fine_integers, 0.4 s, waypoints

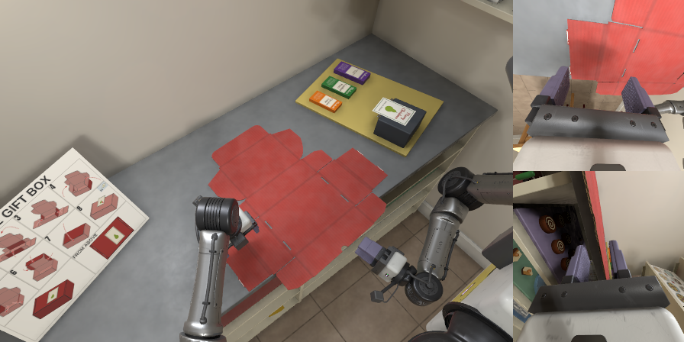R 292 46 0, 97 23 1, 0 0 100, 34. L 477 328 124, 2 -14 -99, 3 -99 14, 86. Base. Camera 170 409 880, 49 -26 -83, -57 -82 -8
29186,4586,48,10909,13699,13802,3437,47658,32776,12444,29999,511,236,8600,0,0,0

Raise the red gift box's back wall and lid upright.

32718,4999,1,11868,12342,12390,2037,50853,35760,15527,27486,1096,639,7807,-5,0,0
